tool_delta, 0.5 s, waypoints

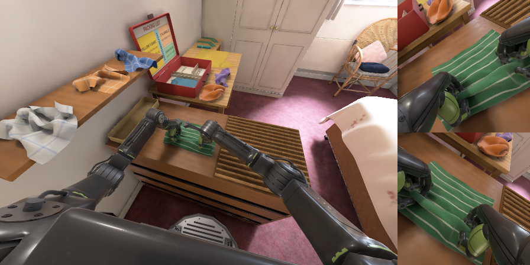R 10 611 415, -24 95 -19, 25 25 94, 2, tips 19 34 107, 19 57 108, 6 45 63, -10 43 56, -22 42 51. L -125 612 462, 7 95 -29, -35 -25 -90, 1, tips 17 -34 107, 19 -56 108, 7 -45 63, -10 -43 56, -22 -42 51. Base. Head 12 50. Camera 1314, 0 77 64, 100 0 0

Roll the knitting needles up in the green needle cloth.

R500501501500500500498t499504498i500495497m500500502r500500501l500499500 L500499500500500500499t500495497i500502498m500500502r500501502l500500500 B500500500 E499500
